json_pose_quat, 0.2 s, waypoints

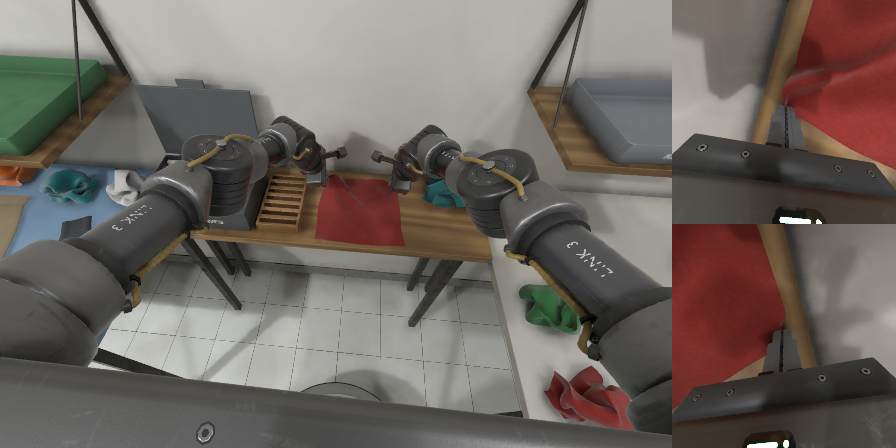R 769 -105 20, 47 13 -88, 88 -7 46, 2. L 769 107 21, 47 -19 -86, -88 -10 -46, 2. Base. Head 6 54. Camera 122 7 681, 58 6 -81, 10 -99 0
{"right": {"position": [0.769, -0.105, 0.020], "rotation": [0.120, 0.697, 0.672, 0.218], "gripper": 0.002}, "left": {"position": [0.769, 0.107, 0.021], "rotation": [0.096, -0.699, 0.665, -0.243], "gripper": 0.002}, "base": [0.000, 0.000, 0.000], "head": [0.100, 0.951]}

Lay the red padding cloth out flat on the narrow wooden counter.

{"right": {"position": [0.769, -0.106, 0.020], "gripper": 0.000}, "left": {"position": [0.770, 0.114, 0.021], "gripper": 0.000}}
